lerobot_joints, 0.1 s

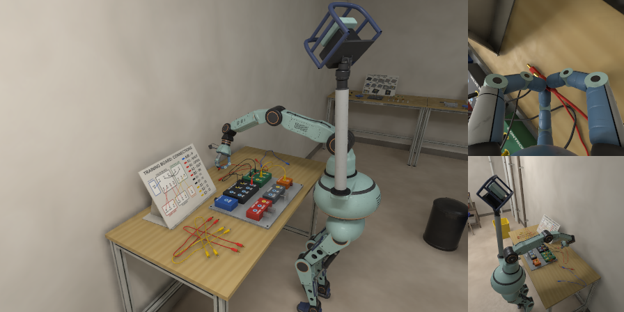R joints 1 64 49 37 69 67, 652 130 877, -5 56 -83, 8 -82 -56, 7, tips 0 -8 129, 12 3 132, -13 5 133. Torso joints 290. Base. Camera -302 1486 1661, 49 -78 -39, -85 -53 0
{"j1.pos": 0.9, "j2.pos": 64.0, "j3.pos": 49.1, "j4.pos": 37.1, "j5.pos": 68.8, "j6.pos": 67.3, "grip.pos": 5, "thumb_x.pos": 0.0, "thumb_y.pos": -8.4, "thumb_z.pos": 129.5, "index_x.pos": 11.5, "index_y.pos": 2.8, "index_z.pos": 131.8, "middle_x.pos": -12.6, "middle_y.pos": 5.2, "middle_z.pos": 132.5, "t1.pos": 290.3, "forward.pos": 0.0, "left.pos": 0.0, "turn_left.pos": 0.0}

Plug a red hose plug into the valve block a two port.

{"j1.pos": 1.0, "j2.pos": 63.0, "j3.pos": 49.3, "j4.pos": 36.9, "j5.pos": 69.5, "j6.pos": 67.7, "grip.pos": 0, "thumb_x.pos": 0.0, "thumb_y.pos": -8.3, "thumb_z.pos": 129.7, "index_x.pos": 4.2, "index_y.pos": 2.6, "index_z.pos": 128.4, "middle_x.pos": -5.6, "middle_y.pos": 3.2, "middle_z.pos": 128.5, "t1.pos": 290.3, "forward.pos": -0.1, "left.pos": -0.2, "turn_left.pos": 0.0}
